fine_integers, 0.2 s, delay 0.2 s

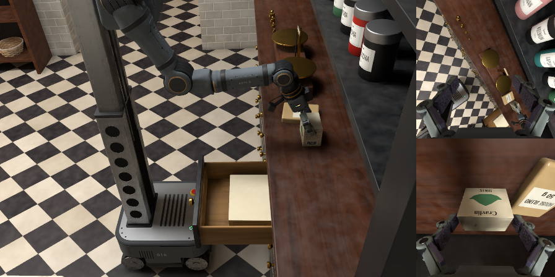R 637 -245 991, 45 0 -89, 0 100 0, 106. L 427 346 1407, 44 16 -88, 82 -46 33, 106. Camera 410 -1361 1899, -8 75 -65, 100 5 -7
63708,-24535,99105,14,26749,-10,10600,42669,34563,140748,24993,15723,7203,10600

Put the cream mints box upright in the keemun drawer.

63909,-24588,98593,9,26742,-27,7698,42619,34555,140746,24988,15719,7219,10600
